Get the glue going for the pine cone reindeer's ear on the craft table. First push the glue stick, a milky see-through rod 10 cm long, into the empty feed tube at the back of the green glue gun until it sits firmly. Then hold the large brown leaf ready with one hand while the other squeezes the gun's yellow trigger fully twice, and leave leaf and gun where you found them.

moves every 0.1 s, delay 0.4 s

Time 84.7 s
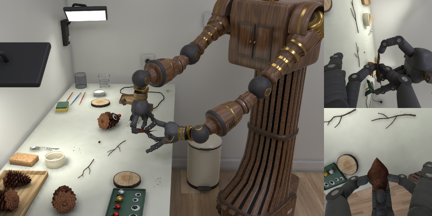C523 R472675607495600493541508591038t500471630i523601631m500527632r477603629e531608676 L482673603409513539492401512000t500508644i523414642m500494647r477414642e602631621

Ri500495504r500494505
Rr500493505
Rr500496502 Lt500498499m500504498
Lt500501500m500501500
Rr500497502 Lt500502500m500499500
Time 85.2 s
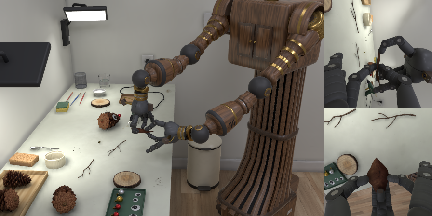C523 R473675607496600493541508591038t500471629i523595636m500527630r477596635e531608676 L482673603409513539492401512000t500508644i523414642m500494647r477414642e602631621

Rr500494503 Lt500503500m500498500
Lt500504500m500497499
Lt500508500i500495497m500492499r500495497
Ri500499500r500498501 Lt500516501i500490493m500482499r500490493
Lt500517501i500490493m500482500r500490493
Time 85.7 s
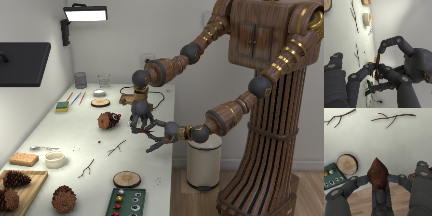C523 R472675607496600493541508591038t500471630i523592638m500527630r477589639e530608676 L482673603409513539492401512000t500509644i523414642m500492647r477414642e602631621

Li500491493m500489500r500491493
Ri500496503 Lt500507500i500492493r500492493
Ri500494504 Li500494495r500494495
Ri500495503 Li500495496r500495496
Ri500500499
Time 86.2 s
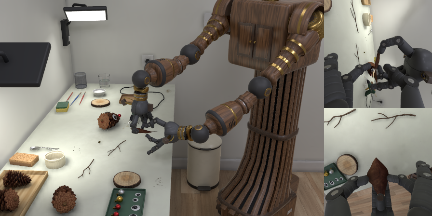C523 R472675607495600493541508591037t500471629i523590639m500526630r477583643e531608676 L482673603409512539492401512028t500522645i523407637m500476647r477407637e602631621

Ri500500499
Ri500498501
hold
hold
hold
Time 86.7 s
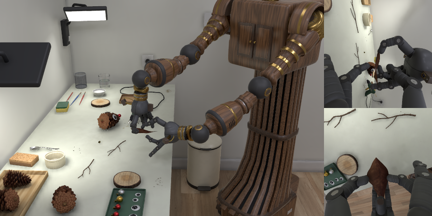C523 R473675607495600493541508591037t500471629i523585642m500526630r477582643e531608676 L482673603409513539492401512039t500529645i523397629m500472647r477397629e602631621

hold
hold
L502499500
L504499499
L509498496
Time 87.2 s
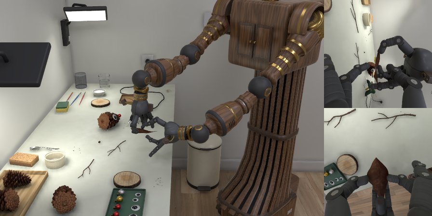C523 R473675607495600493541508591037t500471629i523583643m500526630r477582643e531608676 L482673603409513539492401512039t500529645i523397629m500472647r477397629e602631621

L514497494
L518497492
L522496490
L524496487
L524496483499499500500
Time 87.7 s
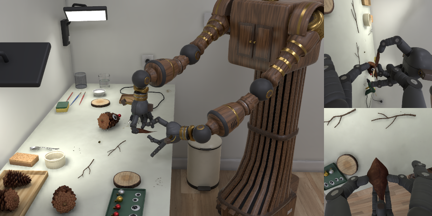C523 R472675607495600493541508591037t500471629i523583643m500526630r477582643e531608676 L485673602409513539492401512039t500529645i523397629m500472647r477397629e605633622

L524495475496498500500
L523494467494497501500
L521492463493496501500
L518492464493496500500
L515493471494497500500
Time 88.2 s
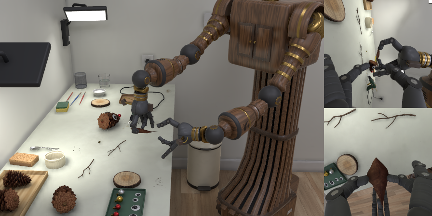C523 R472675607495600493541508591037t500471629i523583643m500526630r477582643e531608676 L497671594408514538491401514039t500529645i523397629m500472647r477397629e615642624

L511494480496498500500
L506496489498499500500
L502498496499500500500
hold
hold
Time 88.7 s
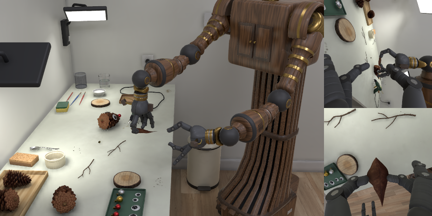C523 R473675607495600493541508591037t500471629i523583643m500526630r477582643e531608676 L507667576406517530490404525039t500529645i523397629m500472647r477397629e624644617

R501502503500495500500
R501506506501488501500
R502511510501480501500
R502513513501474501500
R503516517502470501500
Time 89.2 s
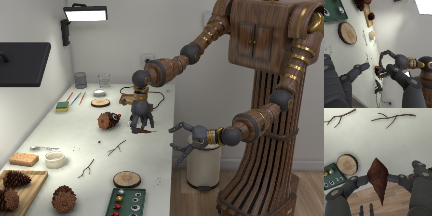C523 R473675607495600493540508591037t500471629i523583643m500526630r477582643e531608676 L508667575406518530490404526039t500529645i523397629m500472647r477397629e625644615

R504516518502469501500
R505515518501469501500
R505515519501469501500
R506514520502468501500
R507514520502468501500
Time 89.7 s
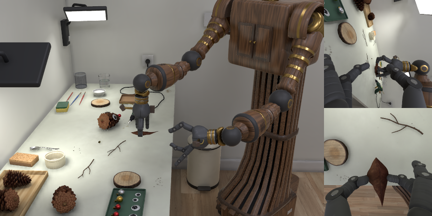C523 R474682613497600494496506600037t500471629i523583643m500526630r477582643e533617680 L508667575406518530490404526039t500529645i523397629m500472647r477397629e625644615

R507513520502469501500
R507512520502469501500
R508511521501469501500
R509511522501469500500
R510511522502469500500
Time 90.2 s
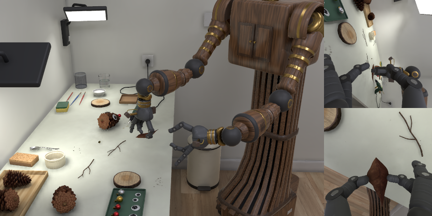C523 R477690624498600495440503580037t500471629i523583643m500526630r477582643e537629687 L508667575406518530490404526039t500529645i523397629m500472647r477397629e625644615

R510510521501469501500
R511509522501468501500
R511508523502468500500
R511507523502469500500
R512507523502469500500
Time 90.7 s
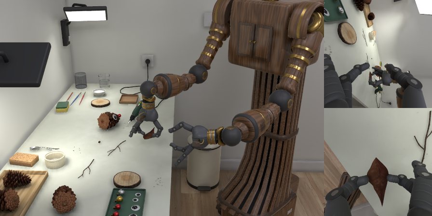C523 R481696635499600497406500534037t500471629i523583643m500526630r477582643e543639696 L508667575406518530490404526039t500529645i523397629m500472647r477397629e625644615

R513506523501469500500
R512506522501470500500
R510510517501476500500
R507514512501484500500
R504515506501492500500
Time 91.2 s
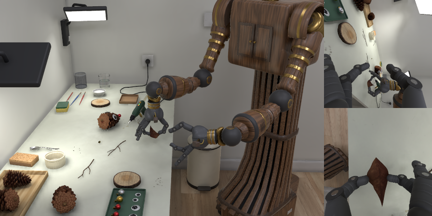C523 R488701648500600499403499475037t500471629i523583643m500526630r477582643e550647706 L508667575406518530490404526039t500529645i523397629m500472647r477397629e625644615

R501514502
R500512500
R500510500
R500508500500500500500
R501508501
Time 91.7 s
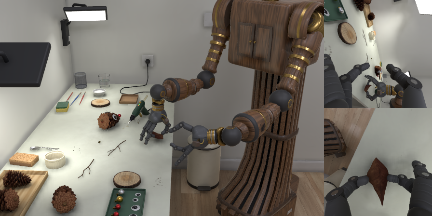C523 R492706655500600500416500446037t500471629i523583643m500526630r477582643e555652713 L508667575406518530490404526039t500529645i523397629m500472647r477397629e625644615

hold
R500506500
hold
hold
hold
